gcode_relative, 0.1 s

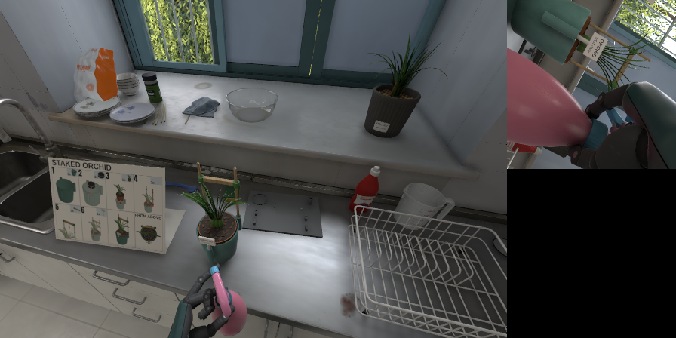R 294 117 193, 66 -74 -13, 75 66 8, 47, tips 26 36 124, 26 74 127, 3 122 126, -10 40 66, -21 39 59. Base. Head 14 40. Camera 134 20 718, 74 18 -64, 24 -97 0

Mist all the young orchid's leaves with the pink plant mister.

G91 G1 X0.0 Y0.0 Z0.0 A0.0 B0.0 C0.0 S30.4
M100 (middle) -0.3 -6.4 1.5
